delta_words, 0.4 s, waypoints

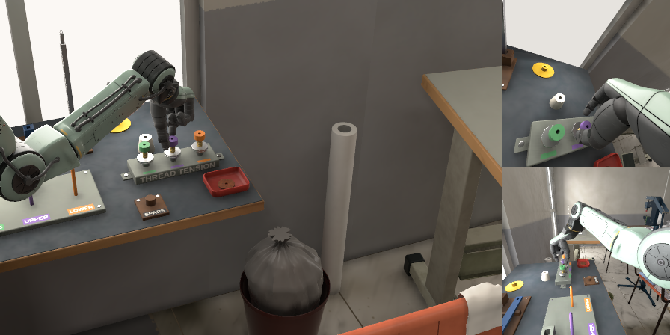R -171 1053 1584, 0 100 0, 25 0 97, 21, tips 17 27 149, 20 81 150, 8 52 89, -13 48 80. Camera 1916, 1 58 81, 100 -1 0

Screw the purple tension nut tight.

R right 15 near 21 tipaway 0 close 5t504505500i500500500m500500500r500500500
